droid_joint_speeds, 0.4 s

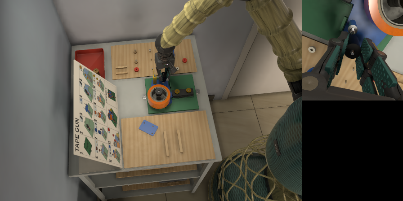R joints 145 8 -23 121 16 -24 42, 580 -445 90, 0 0 -100, 98 18 0, 24. Torso joints 662. Base. Camera 682 320 1286, -2 -46 -89, -100 7 -1

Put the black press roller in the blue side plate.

[-0.03, 0.02, 0.01, -0.01, 0.00, 0.02, 0.00, 0.68, 0.000, 0.000, 0.000, 0.000]
